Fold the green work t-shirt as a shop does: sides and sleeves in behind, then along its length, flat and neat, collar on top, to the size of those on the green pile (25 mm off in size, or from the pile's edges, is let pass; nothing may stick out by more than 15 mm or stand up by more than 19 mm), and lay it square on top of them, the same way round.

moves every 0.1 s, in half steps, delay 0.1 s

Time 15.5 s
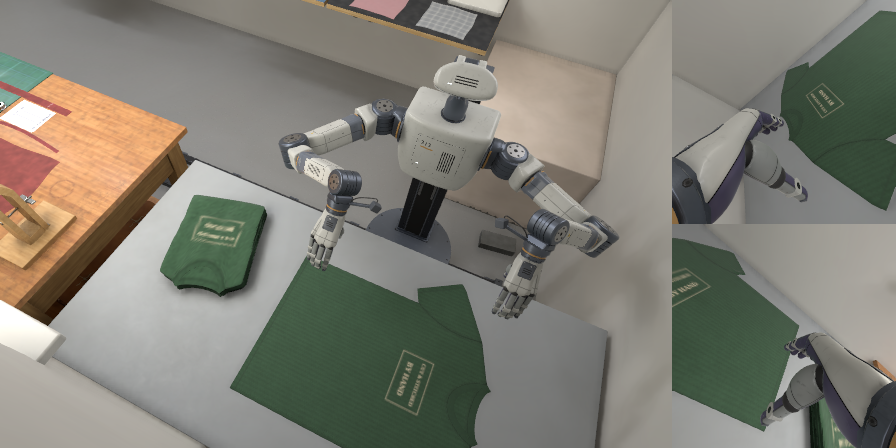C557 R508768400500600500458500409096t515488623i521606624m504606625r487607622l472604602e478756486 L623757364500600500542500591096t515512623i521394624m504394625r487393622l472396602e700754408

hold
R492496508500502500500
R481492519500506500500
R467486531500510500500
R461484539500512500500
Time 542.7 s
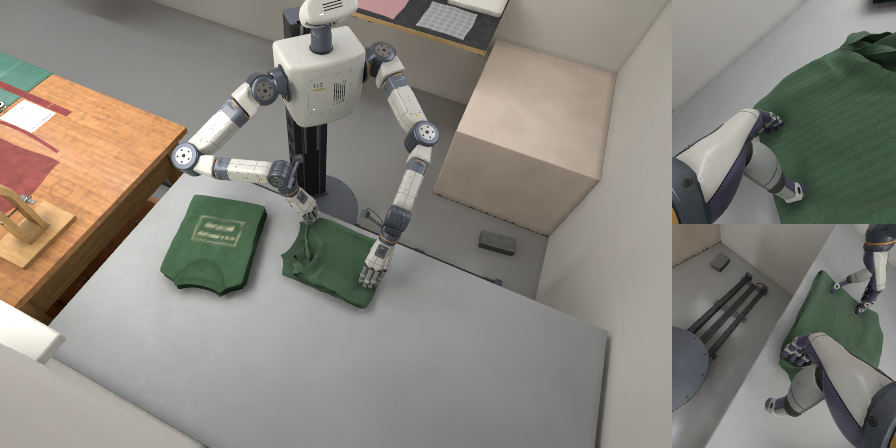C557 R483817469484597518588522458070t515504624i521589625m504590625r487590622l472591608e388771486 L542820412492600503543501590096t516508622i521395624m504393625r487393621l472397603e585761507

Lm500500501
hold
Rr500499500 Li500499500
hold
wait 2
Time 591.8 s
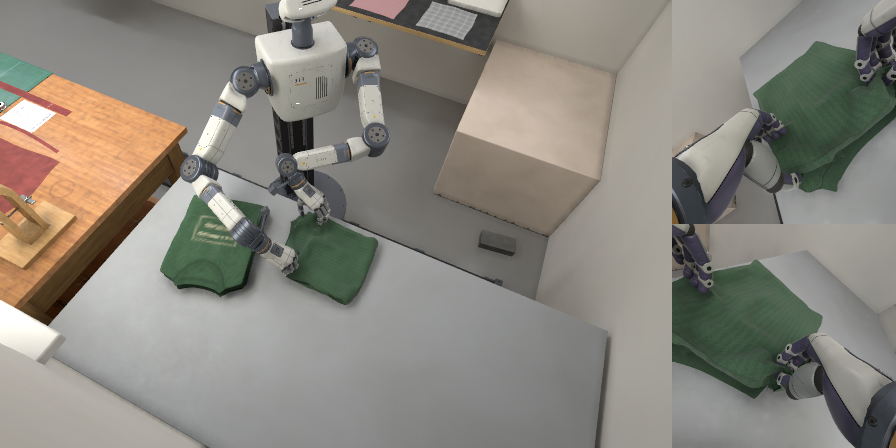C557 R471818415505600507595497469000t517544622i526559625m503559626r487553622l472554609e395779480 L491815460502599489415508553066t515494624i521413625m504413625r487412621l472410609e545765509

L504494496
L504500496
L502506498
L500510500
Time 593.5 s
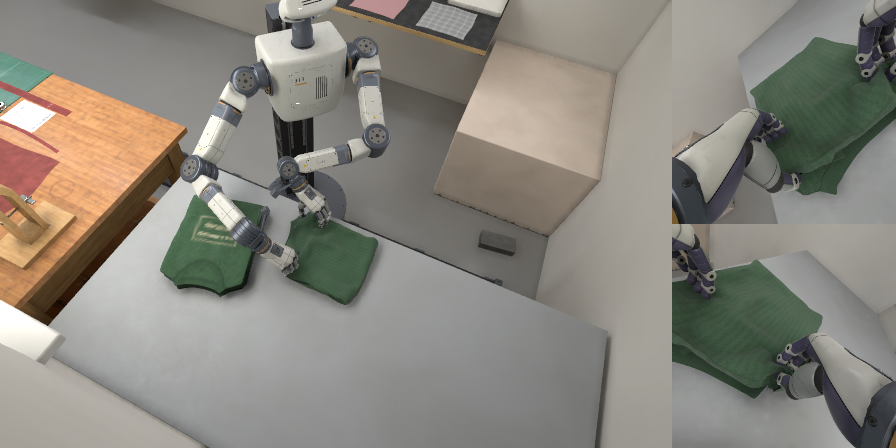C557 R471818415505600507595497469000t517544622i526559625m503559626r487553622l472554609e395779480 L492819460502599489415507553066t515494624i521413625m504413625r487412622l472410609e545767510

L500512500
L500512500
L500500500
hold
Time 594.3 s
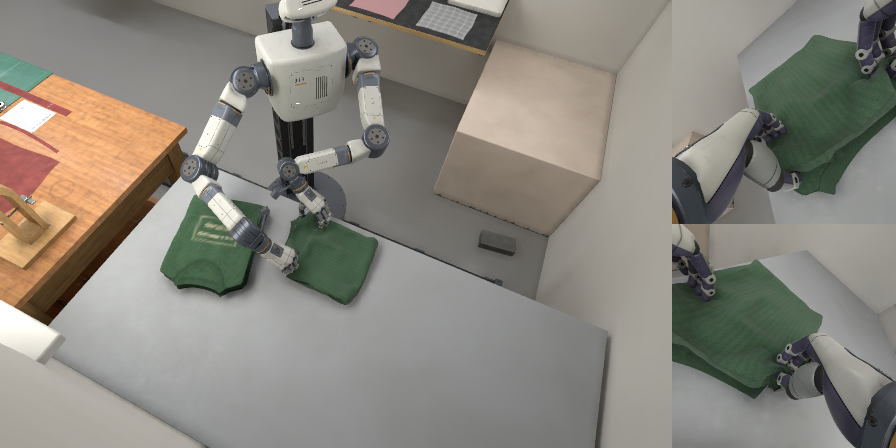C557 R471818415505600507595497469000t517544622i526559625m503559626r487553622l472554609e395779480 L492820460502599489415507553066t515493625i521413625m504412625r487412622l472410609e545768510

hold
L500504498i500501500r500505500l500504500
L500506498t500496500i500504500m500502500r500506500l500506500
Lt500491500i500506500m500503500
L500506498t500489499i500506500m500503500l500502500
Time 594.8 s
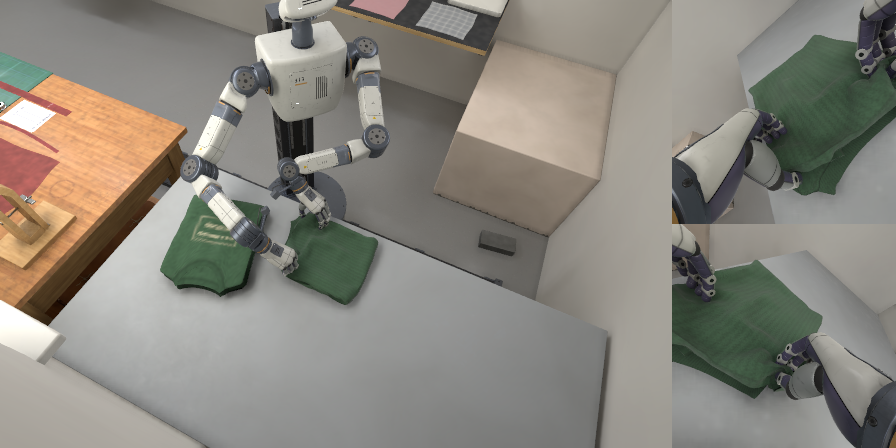C557 R471818415505600507595497469000t517544622i526559625m503559626r487553622l472554609e395779480 L492820460502599489415507553064t515493625i521415625m504413625r487417622l472415609e545768510

Li500505500m500504500r500503500l500502500
L500508500t500495499i500504500m500505500r500505500l500505500
Lt500498500i500504500m500506500r500506500l500506500
Lt500500501r500505500l500505500
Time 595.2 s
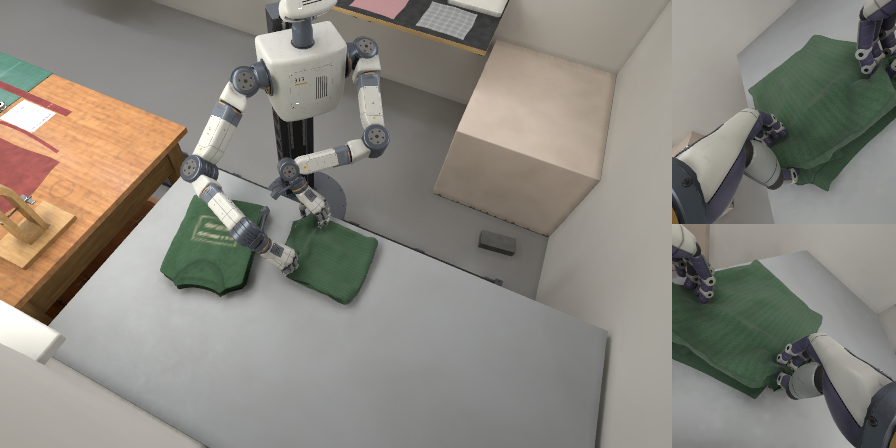C557 R471818415505600507595497469000t517544622i526559625m503559626r487553622l472554609e395779480 L492820459502599489415507553052t515484624i521419625m504416625r487421622l472419609e545768510

Lr500504500
Lm500504500l500502500
L500508500r500502500l500502500
Lt500500499i500502500m500504500r500502500
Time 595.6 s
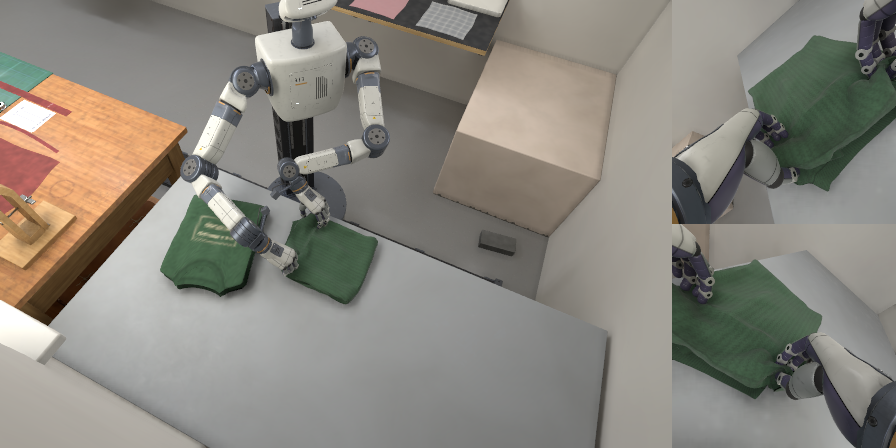C557 R471818415505600507595497469000t517544622i526559625m503559626r487553622l472554609e395779480 L492820459502599489415507553050t515484625i521421625m504418625r487425622l472423609e545768510

Ll500502500
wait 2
Lt500500501
L498508500t500490499i500506499m500506500
L496508502t501475495i500514498m500510499
L494508502500500498500t503461487i499521495m500514497r500501500
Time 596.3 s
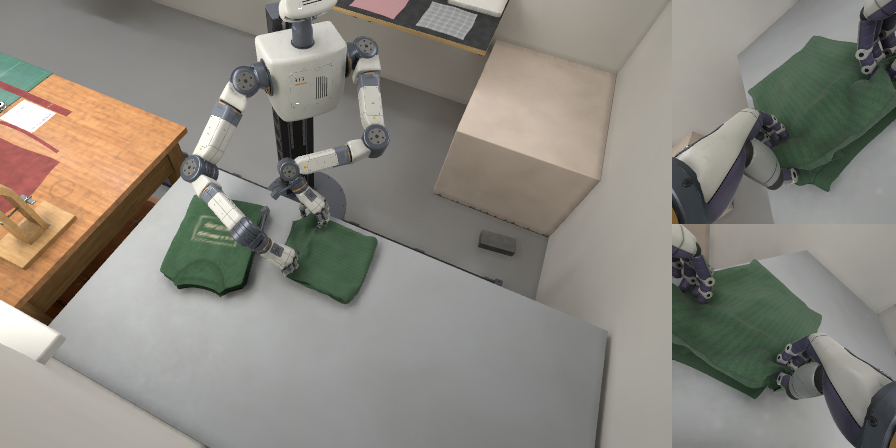C557 R471818415505600507595497469000t517544622i526559625m503559626r487553622l472554609e395779480 L492820459502599489415507553044t515482624i521424625m504420625r488427622l472426609e545768510

L494508504t504464486i499522494m500515497r500504500l500503500
L494508504500500498500t503475489i499519494m500514497r500507500l500506500
L494508504t502482492i500519495m500512498r500507500l500507500
L494508504502500498500t502482492i500519495m500511498r500506500l501506500
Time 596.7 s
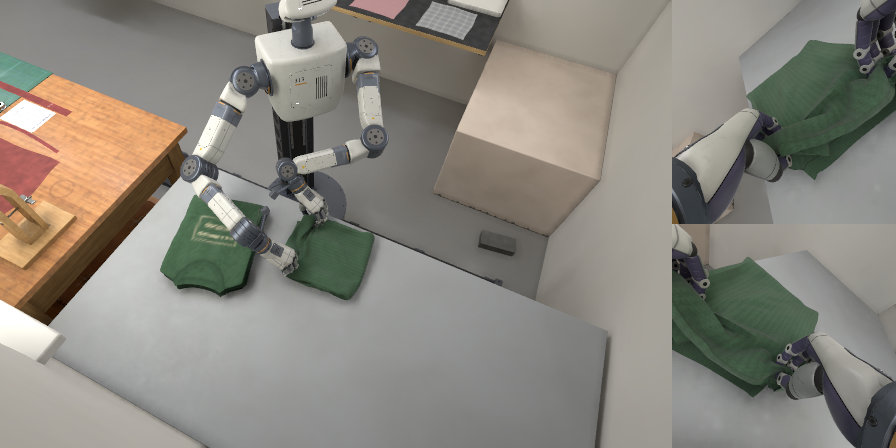C557 R471818415505600507595497469000t517544622i526559625m503559626r487553622l472554609e395779480 L491820460504599488416510553010t517457618i520434623m504432623r487432622l472430609e544768510

L494508504502502498500t502480490i500520494m500511498r500505500l501505500
L494510504500502498500t502478489i499521493m500512497r500505500l500505500
L494510504500500498500t502477489i499521493m500512497r500505500
L492510504i499522493l500503500
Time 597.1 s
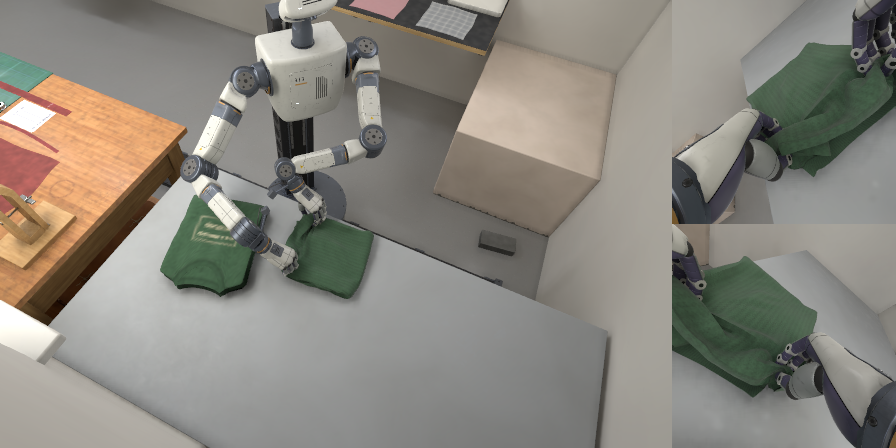C557 R471818415505600507595497469000t517544622i526559625m503559626r487553622l472554609e395779480 L490820460506599487416512553008t518458619i521435624m504434624r487437622l472436609e542768510

L492510504502500498500t502476487i500523492m501513496r500504499l500502500
L492510504t502475487r500504499l500503500
L494510504500500500500i499524491m501513496r500504499
L494510504500500500500m500513496
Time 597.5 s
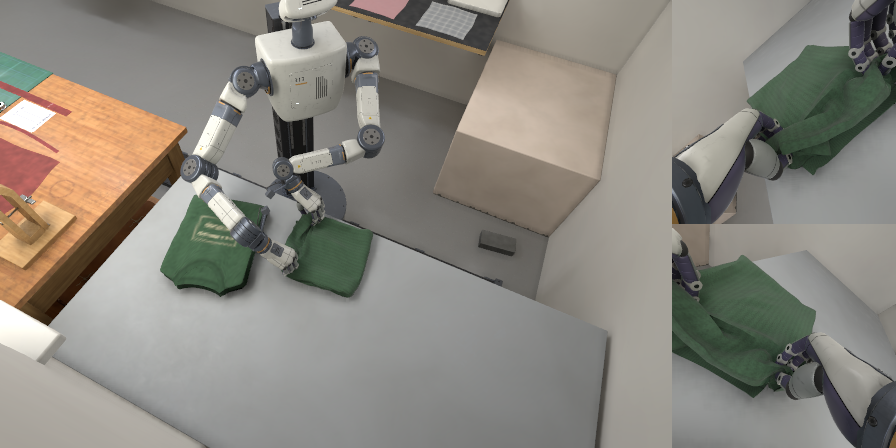C557 R471818415505600507595497469000t517544622i526559625m503559626r487553622l472554609e395779480 L489820461508599487416513553007t519458620i522436625m504436625r487440622l472440609e541768510

L492508506500502498500t501474486i498525491r501504500l500501500
L492510506m501514495l500502500
L492510506502500498500t502473485m501514495
Lt501472485i498525490r500503499
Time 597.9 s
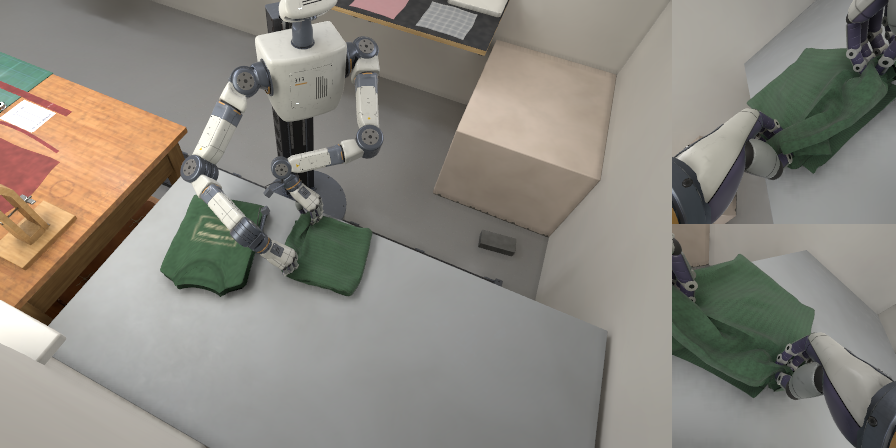C557 R471818415505600507595497469000t517544622i526559625m503559626r487553622l472554609e395779480 L488820461509599486417516553006t519458621i523436626m504437625r488442622l472442609e539768510

Lr500503499l500501500
Li496525490r500503499
Lt500471484m501513495r500503499l500501500
L498508500t500470484
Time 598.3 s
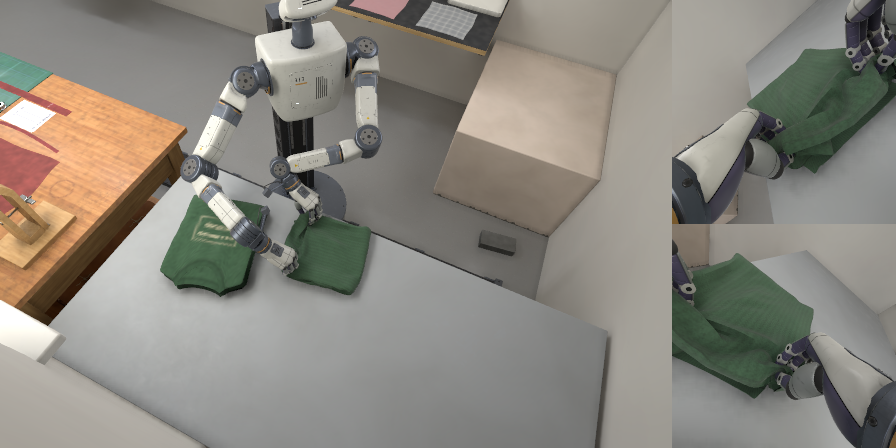C557 R471818415505600507595497469000t517544622i526559625m503559626r487553622l472554609e395779480 L488820462510599486416516552006t521459621i526437626m504439625r487443622l472443609e539768510

Li494525490r500503499
Lm500513495l500501500
Lt500470483m500514495r500503500
Lt500469483i492525490l501502500
L498510500
Lt499468482m500514494r501503499
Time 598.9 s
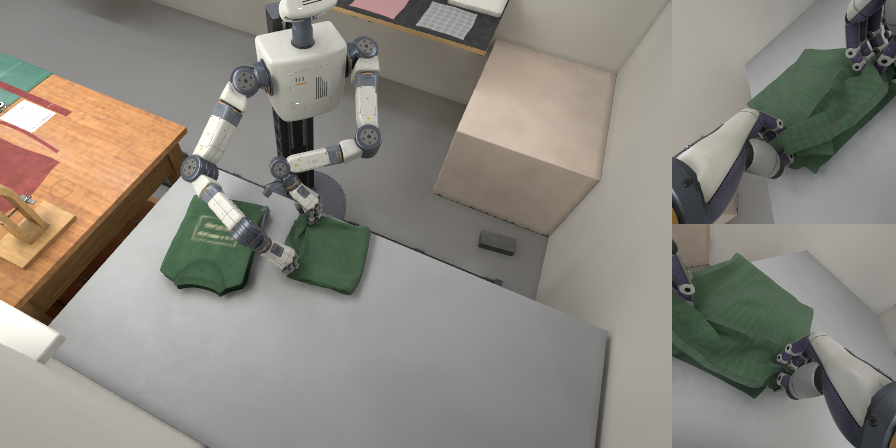C557 R471818415505600507595497469000t517544622i526559625m503559626r487553622l472554609e395779480 L488820462510599486416516552005t522460622i531440626m505440626r487445622l473445609e539768510

Lt499466481m500514494l500501500
Li489523490
hold
Li492525489
Li499528488r500502500
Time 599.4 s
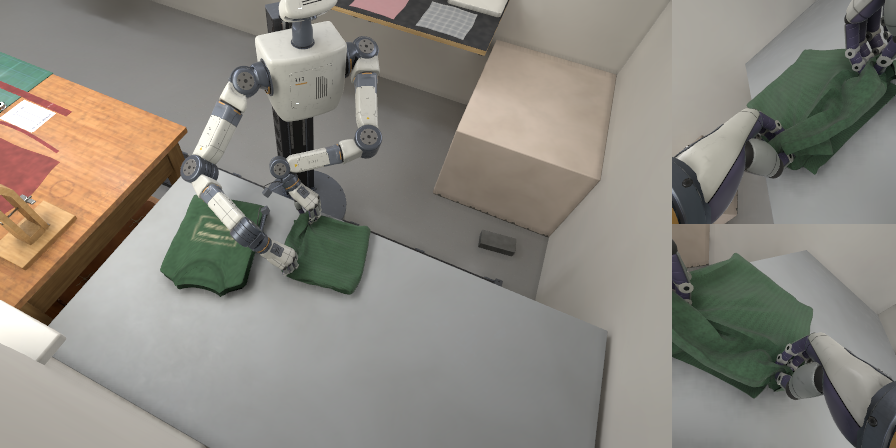C557 R471818415505600507595497469000t517544622i526559625m503559627r487553622l472554609e395779480 L488820462510599486416516553004t520459622i519438626m504441625r488447622l473446609e539768510

hold
Ll500501500
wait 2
R500496498 L502504500
R500490498 L504496500
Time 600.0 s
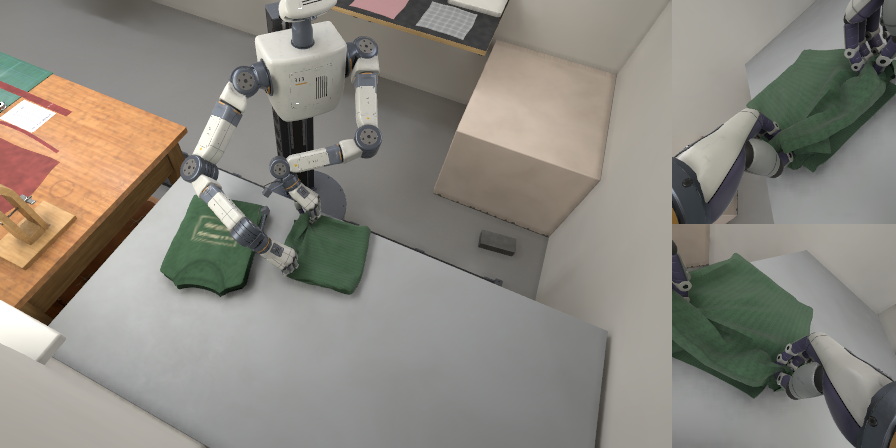C557 R471818415505600507595497469000t517544622i526559625m503559627r487553622l472554609e395779480 L488820462510599486417516553004t520459622i519438626m504442625r488448622l472447609e539768510

R500484498500500498500 L504490498500500502500t501467481
R502480498 L506482498m500513494
R502478498498500498500 L508476498
R504476498498500498500 L510472498r500501500
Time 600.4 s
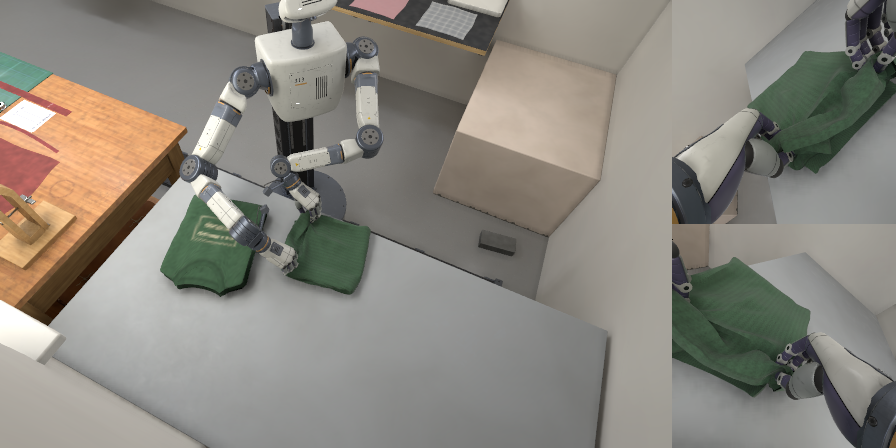C557 R472815415506600507595496469000t517544622i526559625m503559627r487553622l472554609e395778480 L488817462509599486417515553003t520459622i519438626m503443625r488448622l472447609e541767509

R502476498 L510472496i501528488
R504474496500500496500 L510472496e516474494
R504474496 L514472494t501466481l500501500e516470492
R506474498498500496500 L516470494502500502500e518472493
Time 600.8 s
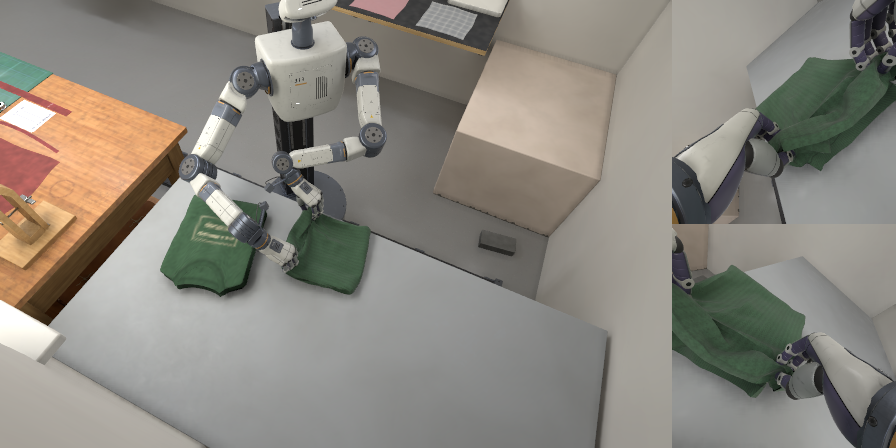C557 R472810414508599506595494469000t517544622i526559625m503559627r487553622l472554609e395777479 L491811461509599486416515553003t520459622i519439626m503443625r488449622l472447609e543762508

R506474498i493479491 L516472492e518476495
R506474496498500498500 L516474492e514478496
R506476496i496477490 L516476494e516482498
R508476496500500498500t507531481 L516476494i501529488r500501500e514482498
